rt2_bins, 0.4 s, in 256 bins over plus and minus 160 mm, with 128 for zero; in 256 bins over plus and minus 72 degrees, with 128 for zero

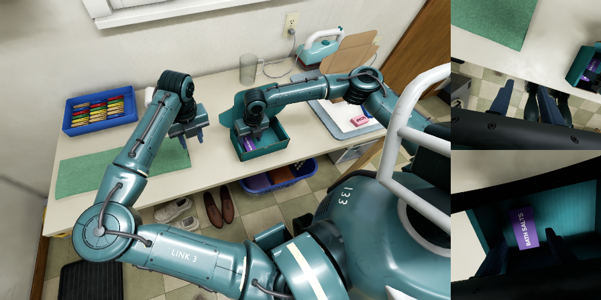R 476 55 50, 0 0 -100, -9 -100 0, 64. L 459 274 199, 1 -1 -100, -1 -100 1, 40. Base. Camera 86 320 705, 50 -21 -84, -41 -91 -2

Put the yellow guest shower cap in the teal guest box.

0 122 106 202 128 128 128 107 128 128 128 128 128 128 162 128 128 128
